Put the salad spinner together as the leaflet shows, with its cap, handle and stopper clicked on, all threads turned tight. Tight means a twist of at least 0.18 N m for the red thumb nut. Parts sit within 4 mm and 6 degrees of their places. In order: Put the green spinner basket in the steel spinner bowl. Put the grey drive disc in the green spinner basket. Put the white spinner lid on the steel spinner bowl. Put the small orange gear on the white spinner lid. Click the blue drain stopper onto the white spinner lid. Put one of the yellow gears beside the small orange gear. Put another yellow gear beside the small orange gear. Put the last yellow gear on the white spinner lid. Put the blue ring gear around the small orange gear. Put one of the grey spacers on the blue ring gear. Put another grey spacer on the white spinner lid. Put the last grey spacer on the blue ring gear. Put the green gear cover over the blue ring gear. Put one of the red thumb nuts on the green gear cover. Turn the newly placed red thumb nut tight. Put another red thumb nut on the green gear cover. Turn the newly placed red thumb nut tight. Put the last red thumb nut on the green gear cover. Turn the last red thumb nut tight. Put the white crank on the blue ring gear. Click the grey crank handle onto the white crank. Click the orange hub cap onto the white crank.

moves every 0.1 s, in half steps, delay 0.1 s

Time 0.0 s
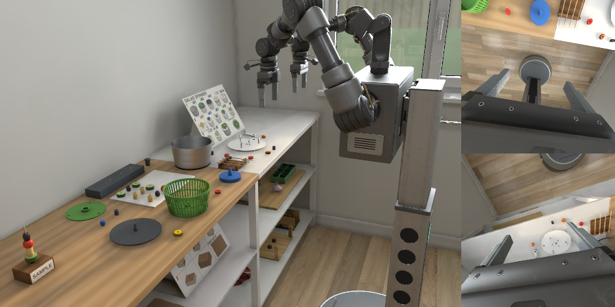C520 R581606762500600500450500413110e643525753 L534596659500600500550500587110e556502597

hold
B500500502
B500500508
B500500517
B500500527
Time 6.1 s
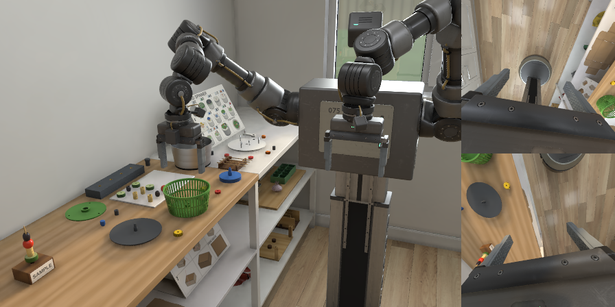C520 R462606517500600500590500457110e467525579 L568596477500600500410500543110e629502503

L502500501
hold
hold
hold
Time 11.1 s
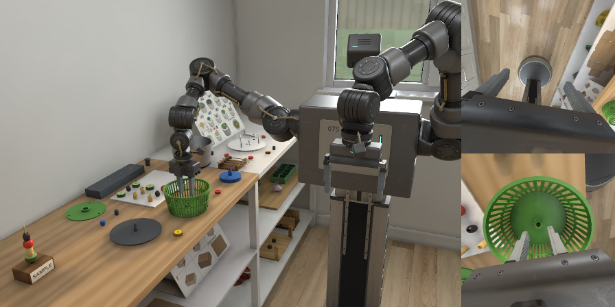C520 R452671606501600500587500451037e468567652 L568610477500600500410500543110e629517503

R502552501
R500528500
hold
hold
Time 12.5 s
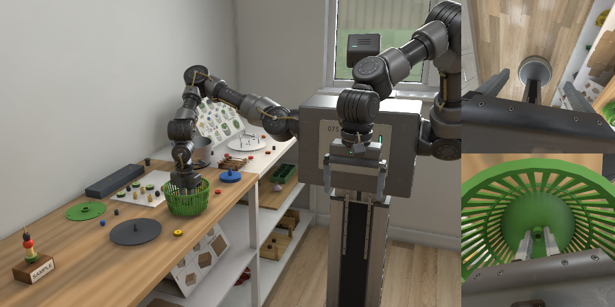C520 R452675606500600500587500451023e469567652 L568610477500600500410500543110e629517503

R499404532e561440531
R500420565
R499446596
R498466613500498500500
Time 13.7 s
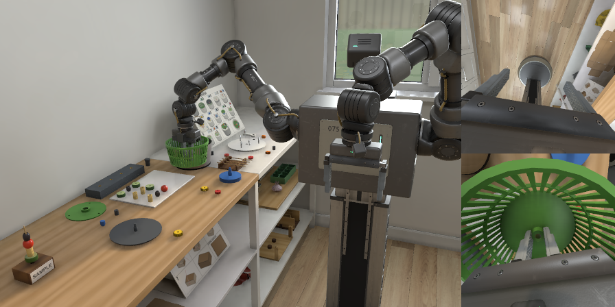C520 R450650661500600500588500453023e505549671 L568610477500600500410500543110e629517503

R495486620500498500500
R497490621
R497494621
R496496623503498499500
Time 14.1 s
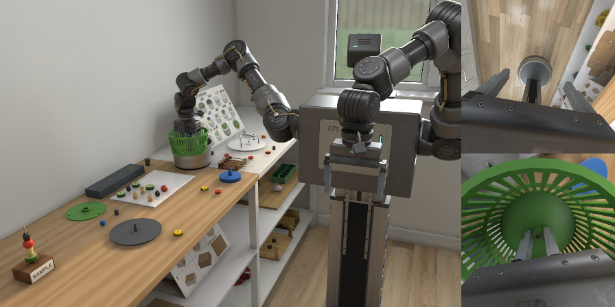C520 R449648684500600499589499454023e505551672 L568610477500600500410500543110e629517503

R496498623
R495500620502498501500
R497500617
R498502608
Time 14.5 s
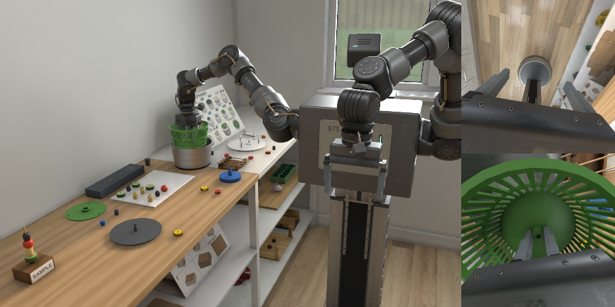C520 R448648708500600499589499455023e498558672 L568610477500600500410500543110e629517503

R497502586
R497502562
R497500531
R500500511
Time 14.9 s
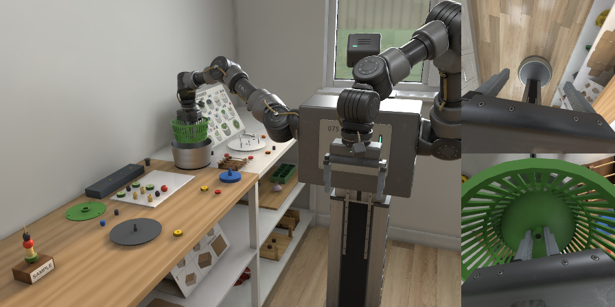C520 R447648724500600499589500455023e491566672 L568610477500600500410500543110e629517503

hold
hold
R500500500500498500500
R500500500
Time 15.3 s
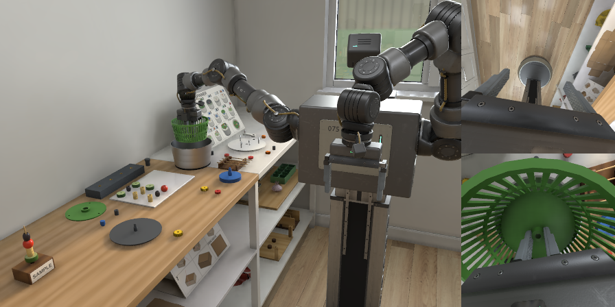C520 R447648724500600500589500455023e490566672 L568610477500600500410500543110e629517503

hold
R503506499
R503520499
R503536499
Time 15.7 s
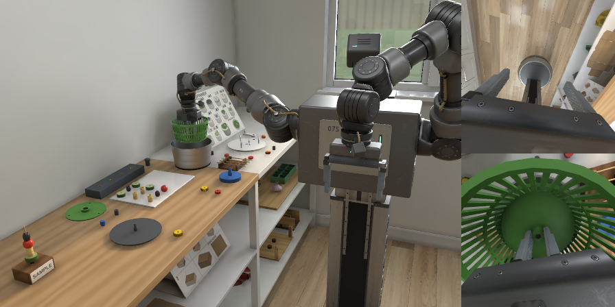C520 R447649725500600500590500456023e491567673 L568610477500600500410500543110e629517503

R500548500
R500556500
R500558500
R500558500
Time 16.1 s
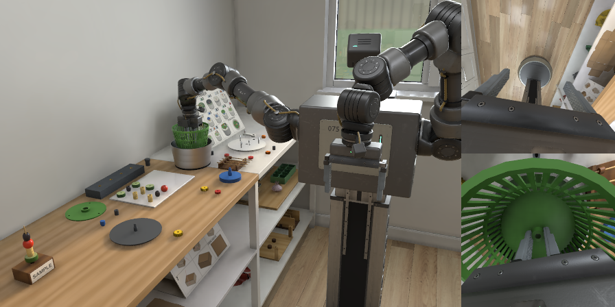C520 R447659725500600500590500456023e491573675 L568610477500600500410500543110e629517503

R500558500
R500554500
R500544500
R500530500
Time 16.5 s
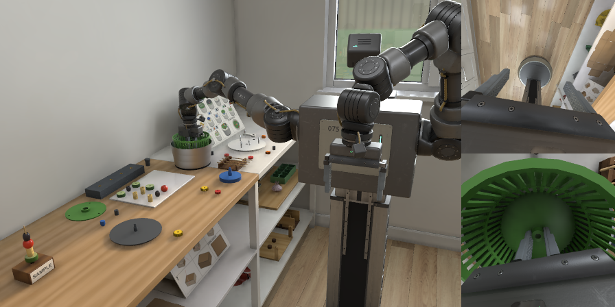C520 R447670725500600500590500456023e490580677 L568610477500600500410500543110e629517503

hold
R503502499
R503498499
hold
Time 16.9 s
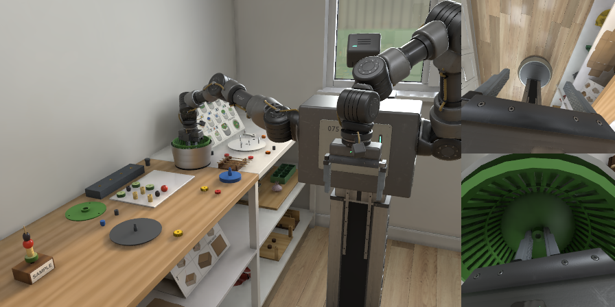C520 R447673724500600500590500456023e490581677 L568610477500600500410500543110e629517503

hold
R500504500
R500508500
R500512500
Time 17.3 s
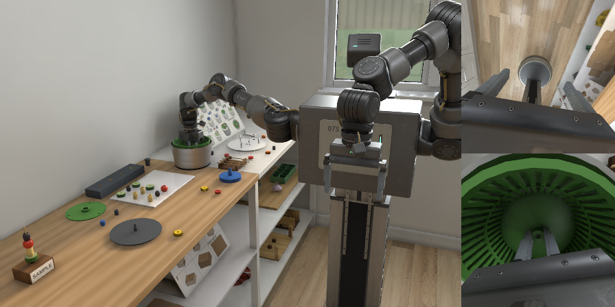C520 R447674725500600500590500456023e490582677 L568610477500600500410500543110e629517503

R500512500
R500512500
R501512498
R502512501
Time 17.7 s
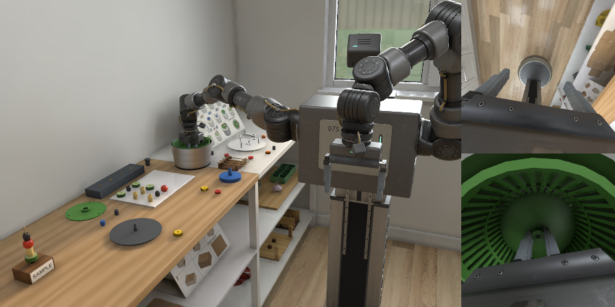C520 R447676724500600500590500456023e489584677 L568610477500600500410500543110e629517503

R502512501
R502512501
R502510501
R502506501
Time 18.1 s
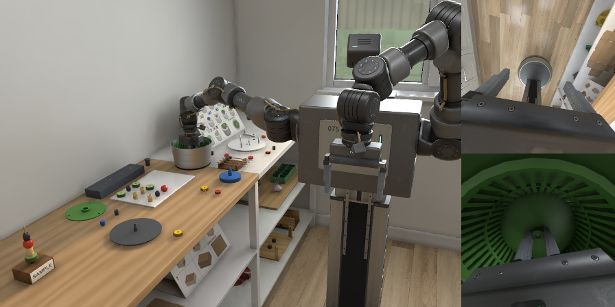C520 R447679724500600500590500456023e489586677 L568610477500600500410500543110e629517503

hold
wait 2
R502500501500502500510
hold
hold
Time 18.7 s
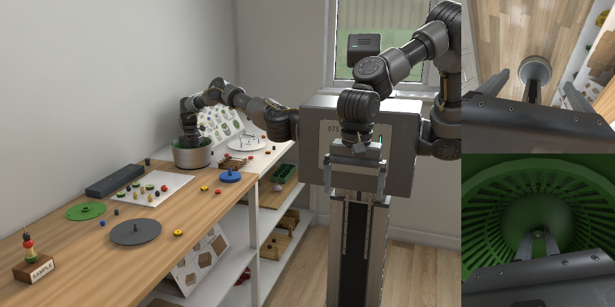C520 R447679725500600500589500455032e489586677 L568610477500600500410500543110e629517503

hold
hold
hold
R500480500
R502458501
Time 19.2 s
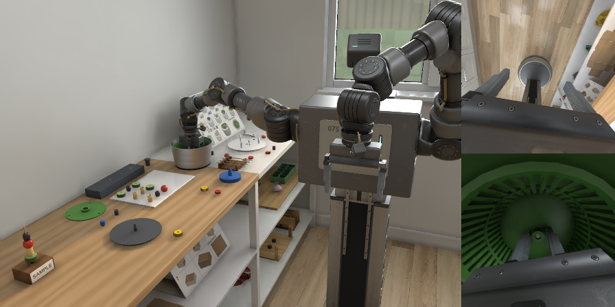C520 R447678724500600500589500455033e489585677 L568610477500600500410500543110e629517503

R502424501
R503402499
R501384498
R500382496
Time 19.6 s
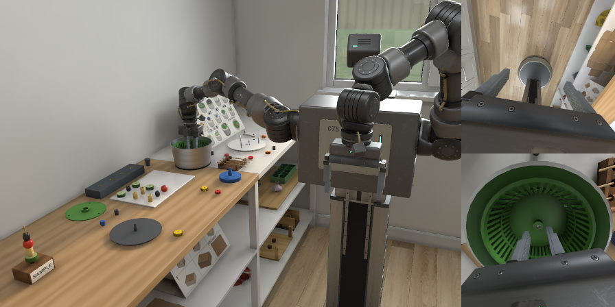C520 R447661725500600500589500455033e491574675 L568610477500600500410500543110e629517503

R494390478
R489410456500500500497
R482452422
R477490398
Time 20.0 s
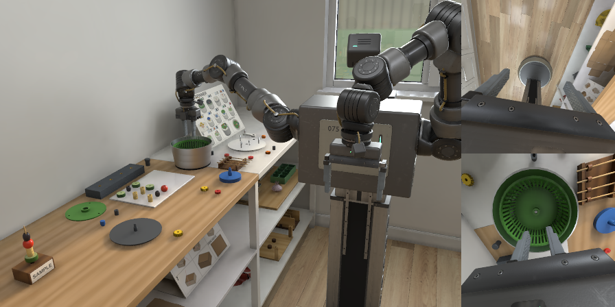C520 R445644717500600501589500455033e493559670 L568610477500600500410500543110e629517503

R473514383498502499500
R471520382
R471520382498502499497
R471520382500500500497
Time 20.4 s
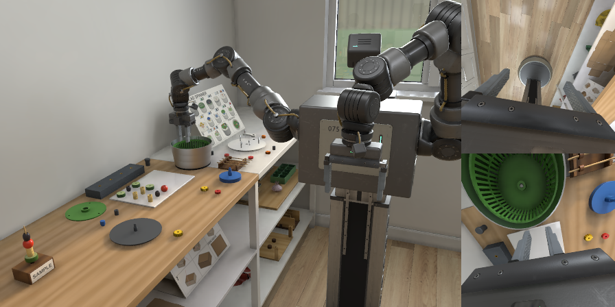C520 R440647694500600500589500454029e496555670 L568610477500600500410500543110e629517503

R474518381
R472518380
R472518380497502501500
R471518382
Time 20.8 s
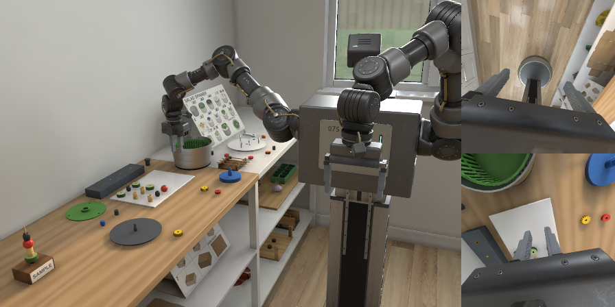C520 R435650671500600501589500454027e493555668 L568610477500600500410500543110e629517503

R471518382
R473518383
R472518380500502500500
R472518380
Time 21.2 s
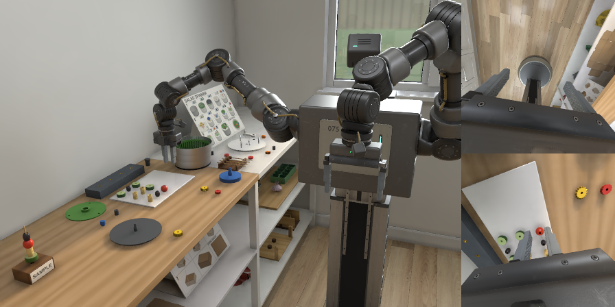C520 R430654648500600500588500453027e484558663 L568610477500600500410500543110e629517503

R473520383
R473520383
R472518380
R472518380
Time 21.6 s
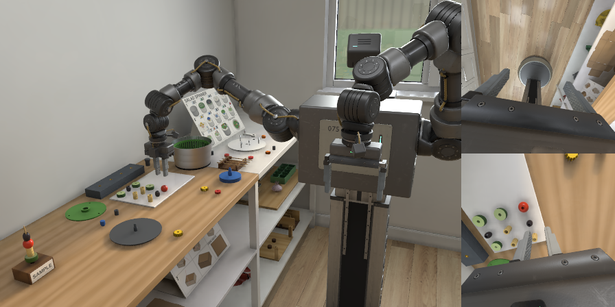C520 R424657625500600501588500452027e472563655 L568610477500600500410500543110e629517503

R472518380498502499500
R471518382e437538435
R470518384e441524421
R473518388e445522417
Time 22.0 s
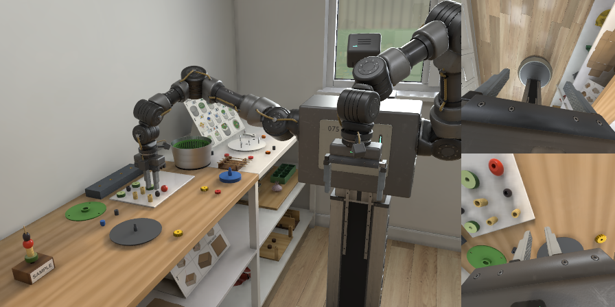C520 R419661602501600500587500451027e460570642 L568610477500600500410500543110e629517503

R476514395e452532426
R479510408499500502500e460536437
R480510421499502502500e469520436
R480510421e477486422
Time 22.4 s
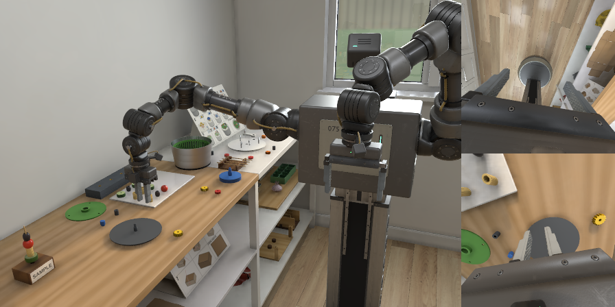C520 R415664584500600501587500451027e452576628 L568610477500600500410500543110e629517503

R479510414e482468407
R482510418
R485512430
R491508452
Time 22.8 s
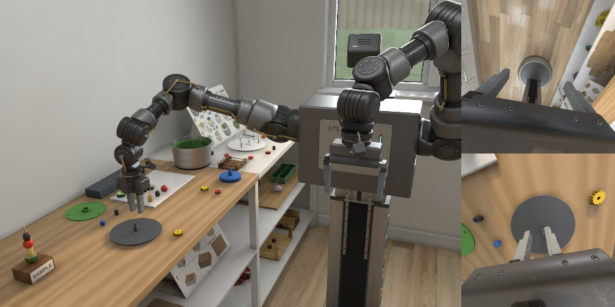C520 R411666569500600501587500450027e449571611 L568610476500600500410500543110e629517503

R494504478
R498500495
hold
hold
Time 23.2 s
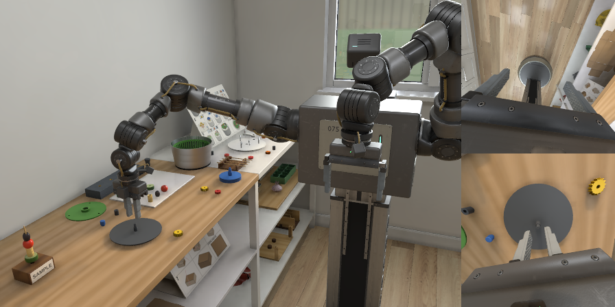C520 R411667566500600500587500451027e449571608 L568610477500600500410500543110e629517503

R500512500
R500526500
R500546500500498500500
R500554500
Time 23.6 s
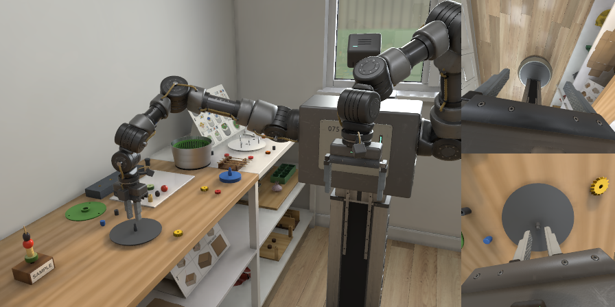C520 R411671566500600500587500451027e448573607 L568610477500600500410500543110e629517503

R500552500
R500538500
R500522500
hold
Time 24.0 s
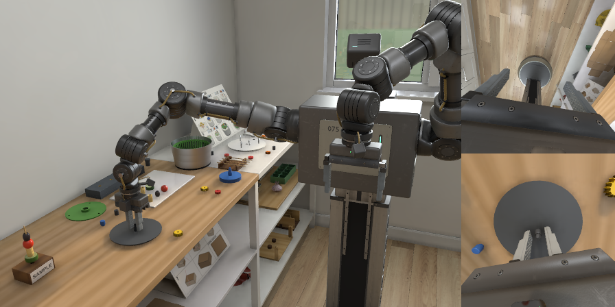C520 R411679566500600500587500452027e447577605 L568610477500600500410500543110e629517503

hold
R500498500500500500473
hold
hold
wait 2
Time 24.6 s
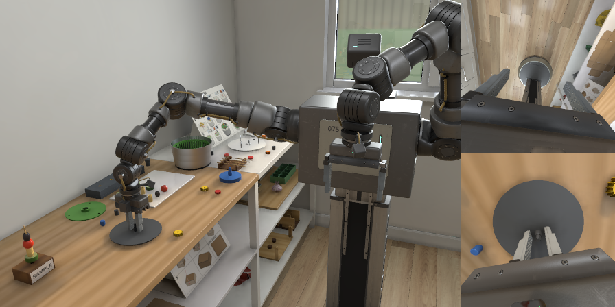C520 R411679566500600500587500452027e447577605 L568610477500600500410500543110e629517503

hold
hold
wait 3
R502482501
R502460501
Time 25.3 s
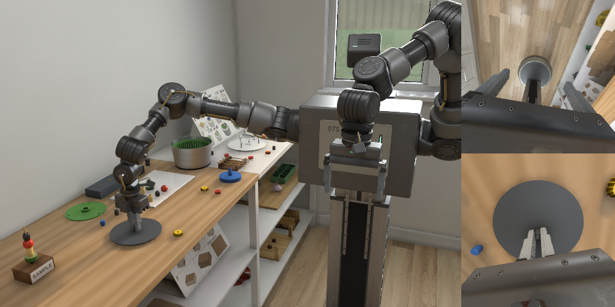C520 R411679566500600500587500452011e447577605 L568610477500600500410500543110e629517503

R500428500
R498406504500502500500
R491396520500506500500
R481400542500512500500
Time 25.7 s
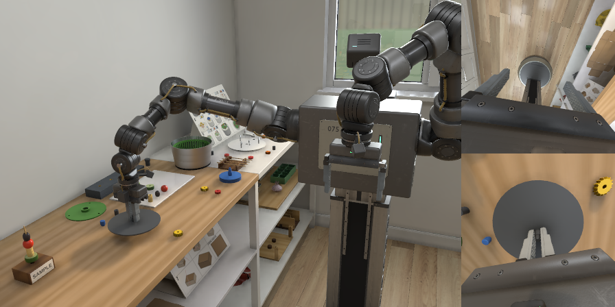C520 R410665566500600500587500451011e450569609 L568610477500600500410500543110e629517503

R472414560501514498500
R466428568501512498500e519464521
R470446559502510501500e517462510
R479460543502508501500
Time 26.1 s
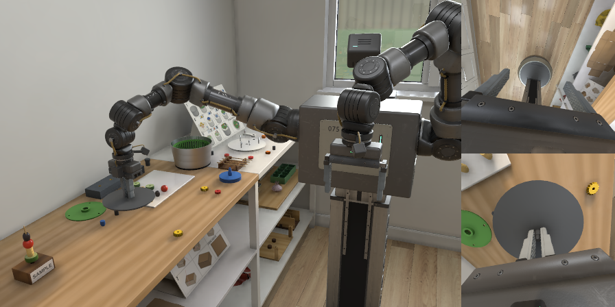C520 R405649577501600499583499444011e453562614 L568610477500600500410500543110e629517503

R490478522
hold
R500498500
hold
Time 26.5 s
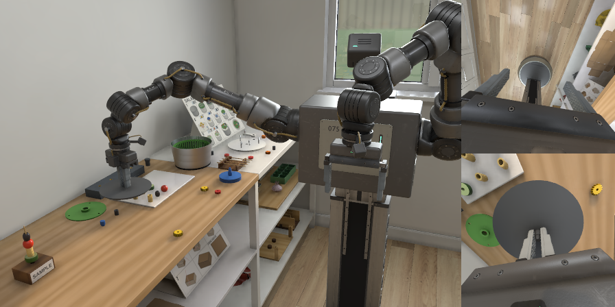C520 R403645581500600500581500442011e454561614 L568610477500600500410500543110e629517503

hold
B501500497
B502500489
B505500478
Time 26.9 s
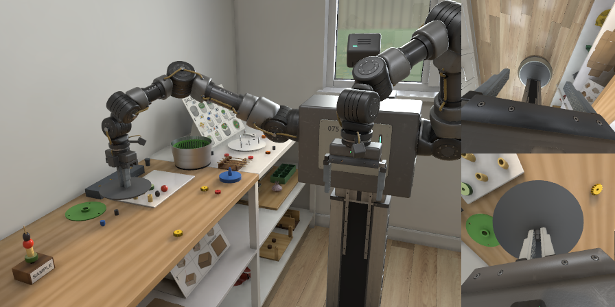C520 R403645582500600500581500441011e454560616 L568610477500600500410500544110e628517502

R499502502 L497500501 B508500465
R498502504 B511500454
R498502504 B513499444
B515499436
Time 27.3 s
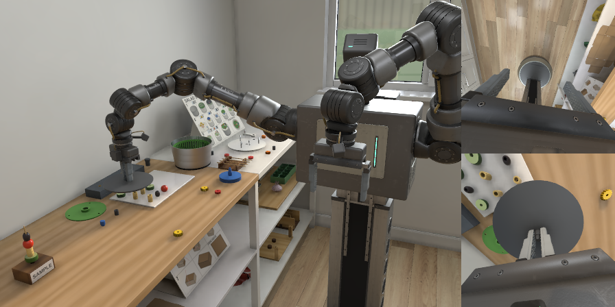C520 R402645601500600500574500433011e457561631 L554610478500600500415500553110e615517496

R501498503 B516499429
R501498503 L499500502 B517499425
B518499421
B519499420
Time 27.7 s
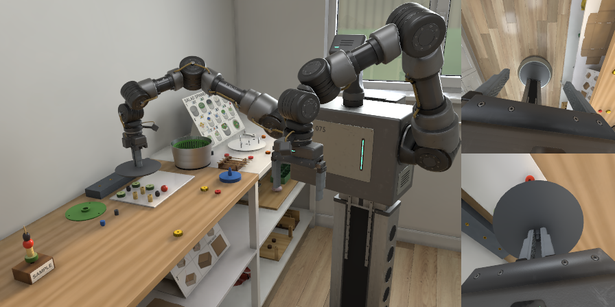C520 R406645638500600500558500419011e467561656 L529610485500600500428500570110e592517490

B519498419
B518499422
B517499426
B515499432
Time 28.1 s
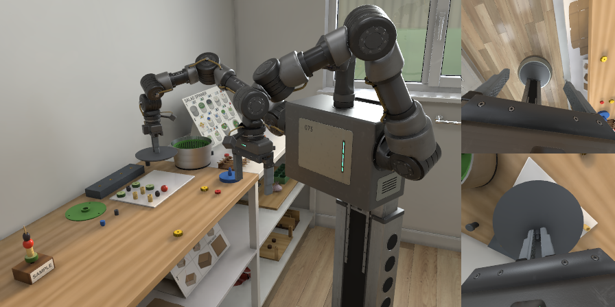C520 R419646676500600500538500408011e482561679 L504610499500600500446500584110e567517489

B514499438
B512499449
R501498498 B510499459
R500498496 L502500496 B507499470
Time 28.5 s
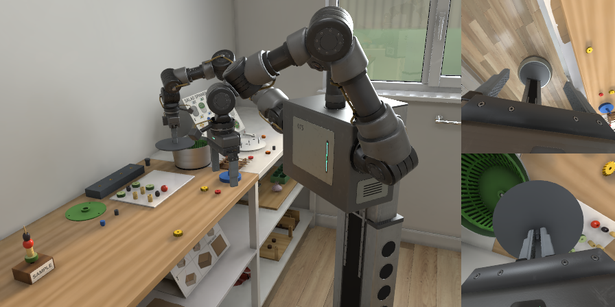C520 R435646701500600500522500402011e496561693 L488610513500600500462500592110e549517492

B504499483
R498496495 L504498495
hold
hold
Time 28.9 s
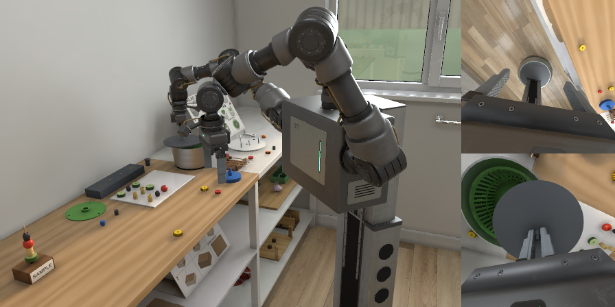C520 R439645707500600500517500402011e498560694 L484610517500600500466500594110e546517493

hold
hold
R506502511500502500500
R513502525500504500500
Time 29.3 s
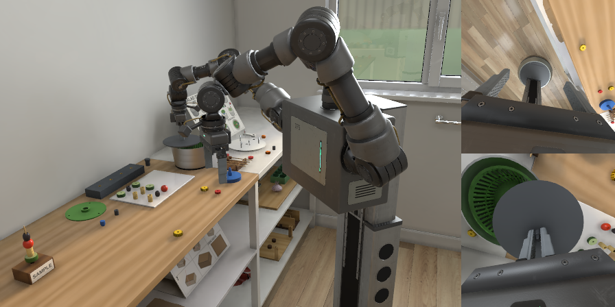C520 R439645707500600500518500402011e499561695 L485610516500600500466500594110e546517493

R524504545500508500500
R530506561500512500500
R535510570500512500500
R533514569502512501500
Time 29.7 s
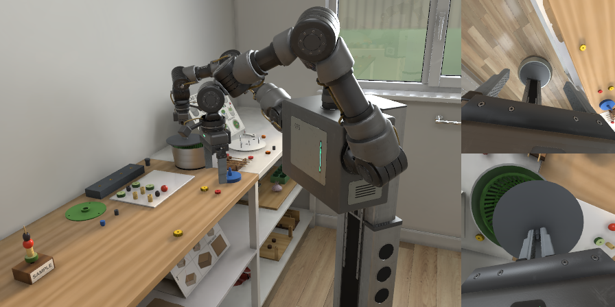C520 R443646716500600499512499401011e502563698 L485610516500600500466500594110e546517492

R523520547502510501500
R513524525
R505516509
R501508503
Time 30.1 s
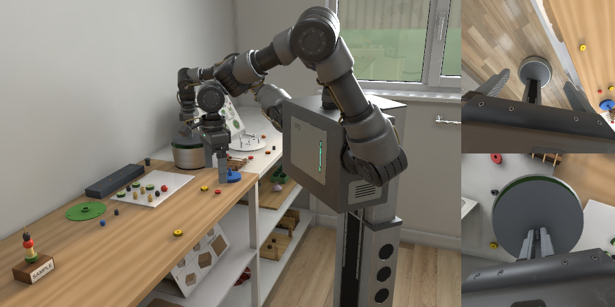C520 R447651725500600500506500400011e503567701 L485610516500600500466500594110e546517492

hold
hold
hold
hold
hold
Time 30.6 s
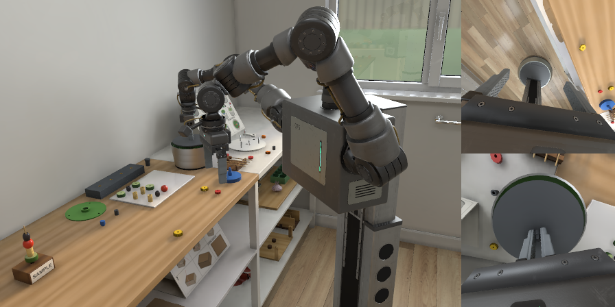C520 R447651725500600500506500400011e503567701 L485610516500600500466500594110e546517493

R501502498
R499506497
R499510497500498500500
R501510498
R501510498
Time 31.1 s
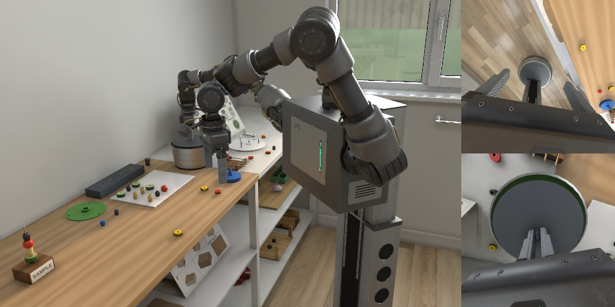C520 R447653724500600500507500400011e503568701 L485610516500600500466500594110e546517493

R500510500
R500512500
R500512500
R501512498
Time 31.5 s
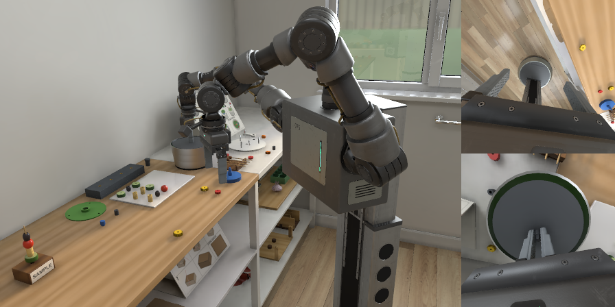C520 R447655725500600500507500400011e503569701 L485610516500600500466500594110e546517493

R501512498
R501510498
hold
hold
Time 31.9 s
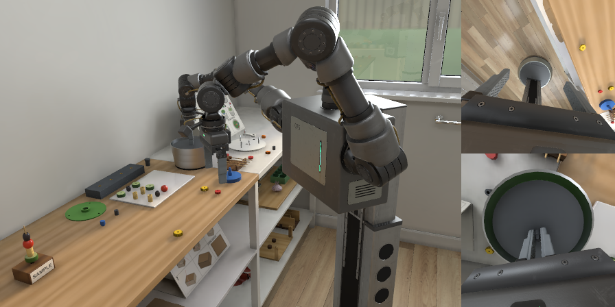C520 R447657724500600500507500400011e503571702 L485610516500600500466500594110e546517493

R500502500500500500510
hold
hold
hold
hold
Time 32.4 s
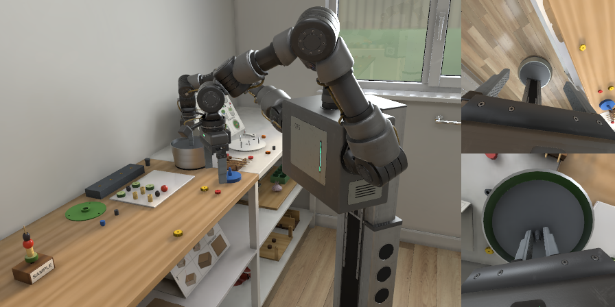C520 R447658724500600500507500400021e503571702 L485610516500600500466500594110e546517493

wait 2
R500482500
R500462500
R502432501500498500500
R511418505500494500518e504438476
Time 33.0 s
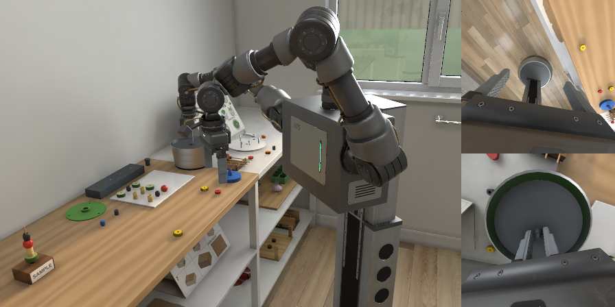C520 R447653725500600500507500400021e503567701 L484610516500600500466500594110e546517493

R534432528500490500500e522444486
R562462553500486500535
R580496572500484500500
R585512579500484500533
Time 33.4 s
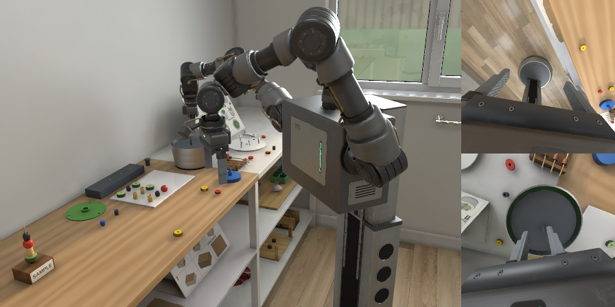C520 R454642731500600500515500401049e510560701 L485610516500600500466500594110e546517492

R585522579501484498500
R585522575501484498522
R586524573501484498500
R584526572500486500521
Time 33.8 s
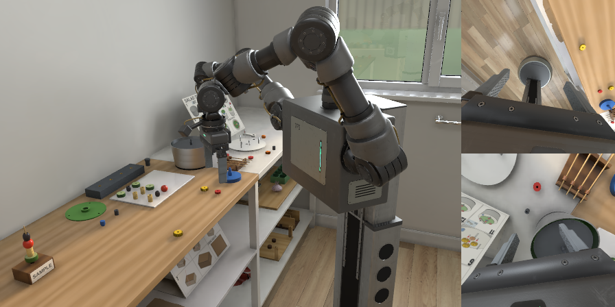C520 R471646747500600500525500403092e519563706 L485610516500600500466500594110e546517492

R585532575500486500500
R582534576501484498500
R582536576501484498500
R581536573503484499500
